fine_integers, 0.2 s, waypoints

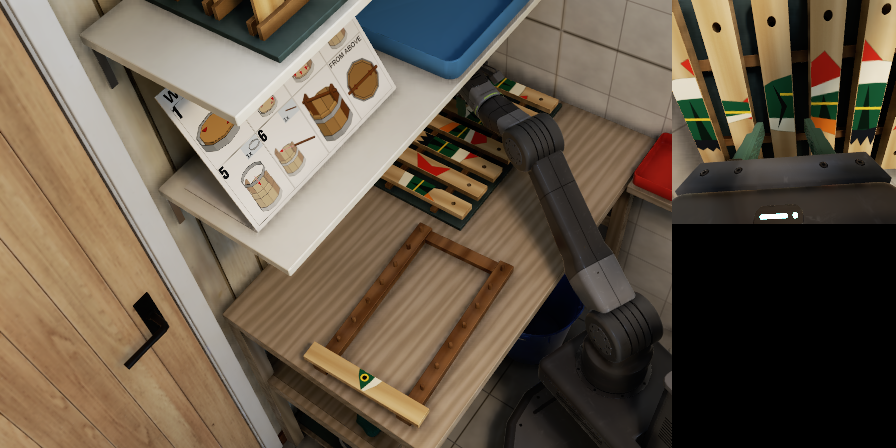R 778 -125 76, 0 0 -100, -34 94 0, 57. Base. Camera -420 772 1604, 56 -21 -80, -52 -84 -14
77776,-12452,7576,-5361,30936,11,5680,0,0,0

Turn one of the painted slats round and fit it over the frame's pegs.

78108,-12780,5576,-5406,30934,12,5680,10,-77,8
